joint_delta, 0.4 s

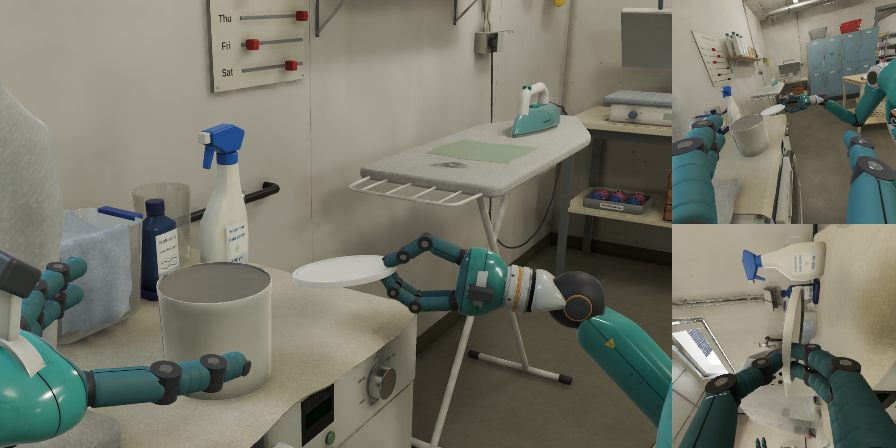R joints 27 26 16 136 -140 39 -3, 549 -246 106, 93 35 10, 9 5 -99, 1, tips 0 -8 143, 12 9 145, -12 10 145. L joints 57 51 27 101 -55 88 -140, 482 235 229, 11 -99 -7, -97 -9 -22, 126, tips 0 75 145, 12 -74 147, -12 -74 147. Torso joints 353. Camera 102 562 452, 53 -80 -30, -83 -55 0

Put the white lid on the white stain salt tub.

R507501504504498510505499t500509496i500492497m500493497
